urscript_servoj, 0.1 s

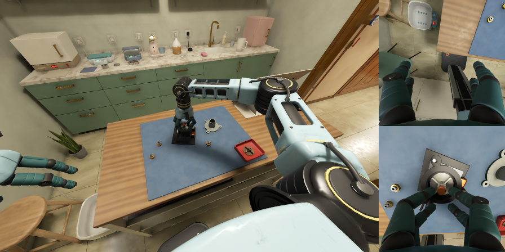R joints 92 45 -100 87 -88 81 -36, 530 -230 108, 0 0 -100, -20 -98 0, 23, tips 19 -19 131, 19 20 131, -19 20 131, -19 -20 131. L joints 130 63 -104 126 -62 98 -27, 352 213 296, 0 0 -100, 0 -100 0, 112, tips 19 66 131, 19 -66 131, -19 -66 131, -19 66 131. Torso joints 744. Base. Head -28 47. Camera 124 -38 584, 60 -33 -73, -47 -88 0
servoj([1.6051, 0.7820, -1.7478, 1.5190, -1.5443, 1.4178, -0.6350]) # right
rq_move(202) # right
set_thumb([0.019, -0.019, 0.131]) # right
set_index([0.019, 0.020, 0.131]) # right
set_middle([-0.019, 0.020, 0.131]) # right
set_ring([-0.019, -0.020, 0.131]) # right
servoj([2.2696, 1.0970, -1.8079, 2.1945, -1.0906, 1.7051, -0.4778]) # left
rq_move(0) # left
set_thumb([0.019, 0.066, 0.131]) # left
set_index([0.019, -0.066, 0.131]) # left
set_middle([-0.019, -0.066, 0.131]) # left
set_ring([-0.019, 0.066, 0.131]) # left
set_torso([0.744])
set_base([0.000, 0.000, 0.0000])
set_head([-0.4941, 0.8121])

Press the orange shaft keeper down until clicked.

servoj([1.6020, 0.7826, -1.7489, 1.5196, -1.5468, 1.4134, -0.6349]) # right
set_ring([-0.019, -0.021, 0.131]) # right
set_base([0.000, 0.000, -0.0001])
set_head([-0.4914, 0.8123])
